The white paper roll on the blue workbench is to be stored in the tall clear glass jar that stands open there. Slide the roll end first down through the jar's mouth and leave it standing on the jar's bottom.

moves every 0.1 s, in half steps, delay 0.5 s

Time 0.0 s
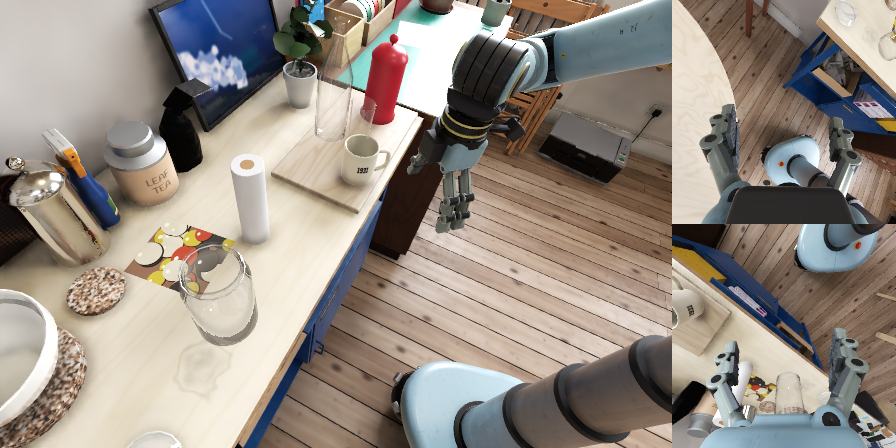C552 R553608350500600500530500405104e603575407 L551624190445580524498470595104e657598195

hold
R500494500 L500494500
R500482500e500482500 L500482500e500482500
R500466500e502466499 L500464500e500464500
R500452500e500454500 L500450500e500454500
R503444501e493448505 L502444499e499454496
R502450499e497452503 L500450500e499456498
R500456500e500458500 L500456500e500458500
R500458500e502460499 L500460500e501458502
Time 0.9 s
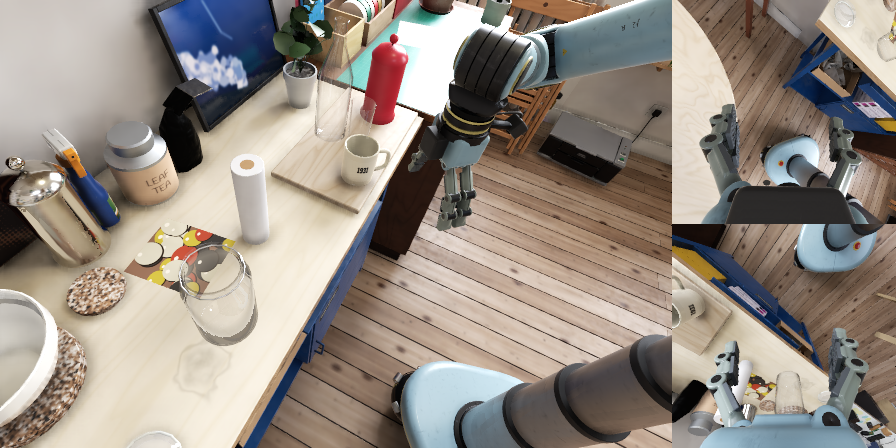C552 R552603350500600500531500405104e603571407 L551619190445580524498470595104e657595195

R500460500e504460499 L500462500e501458502
R500472500e509470495 L500472500e502462506
hold
hold
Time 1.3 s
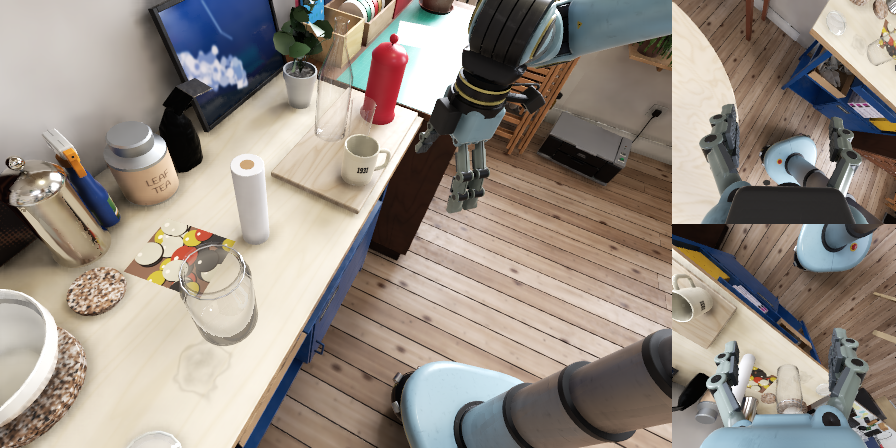C552 R553594350500600500531500405104e602561407 L551610190445580524498470595104e657585195

R502500499
hold
hold
R487502505501488504500
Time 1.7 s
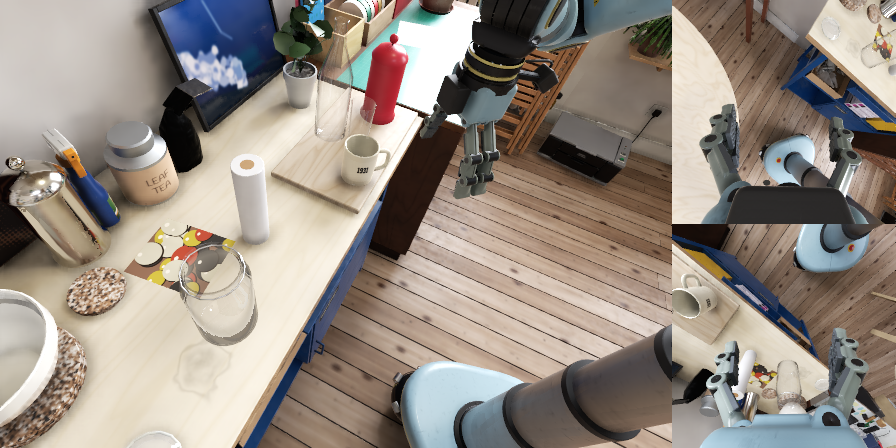C552 R553588350500600500530500405104e603555406 L551604190445580524498470595104e657578195

R471506508502476506500
R459510510503468508500
R453510512501464510500
R453510512504462511500
R453510512504462511500
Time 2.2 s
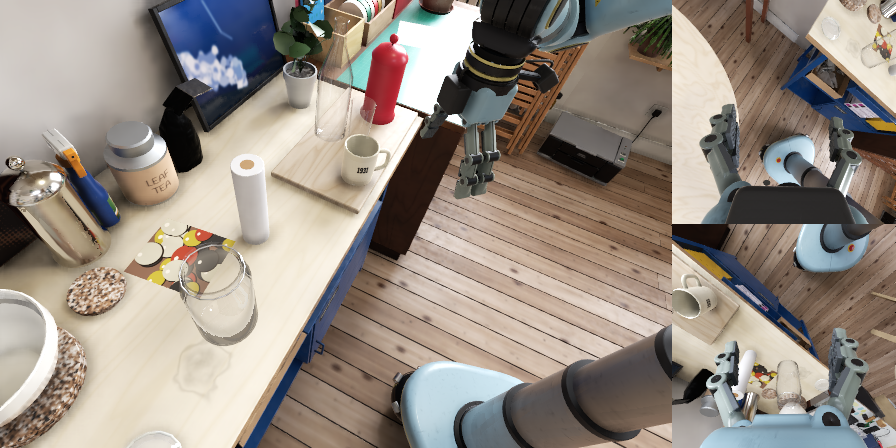C552 R553588350500600500531500405104e603556406 L551604190445580524498470595104e657578195

R453510510506462511500
R452508513507462513500
R451510511508462512500
R453510512508462510500
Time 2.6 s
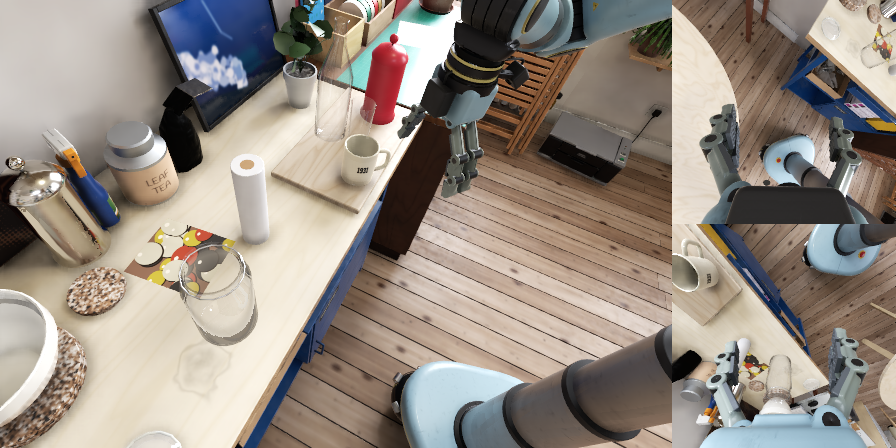C552 R544591353494600501553504415104e602557404 L551604190445580524498470595104e657578195

R453510510510464509500
R453510510510464509500
R453510510512462509500
R452508513512462509500
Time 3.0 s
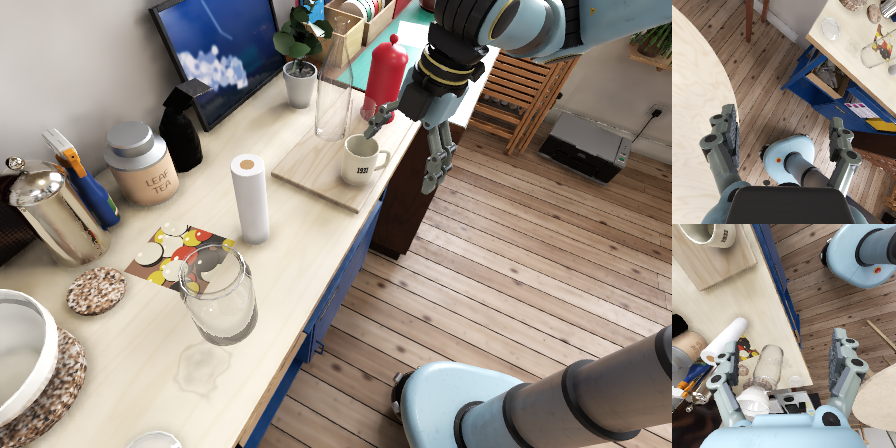C552 R534593355486599502574512433104e600559401 L551604190445580524498470595104e657578195

R453508512513464506500
R453510512513464506500
R453510510513464506500
R453510512515464505500
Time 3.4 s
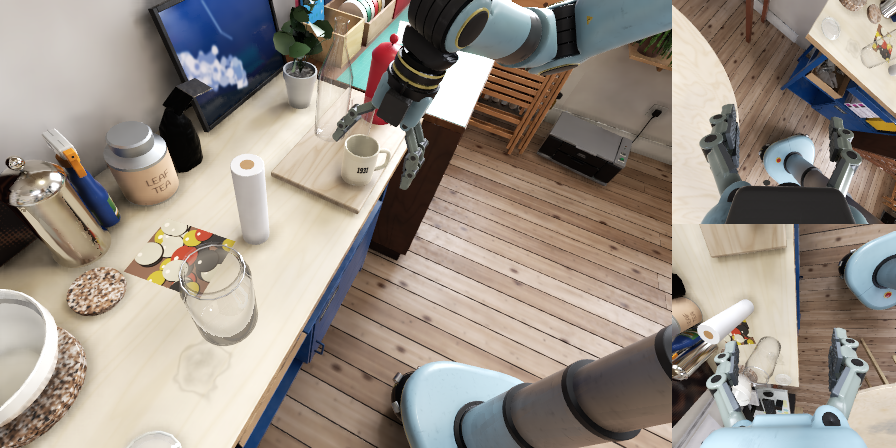C552 R524595358480598504588520457104e598562397 L551604190445580524498470595104e657578195

R453508512517464505500
R453510512516464503500
R453510510516464503500
R453510512518464502500
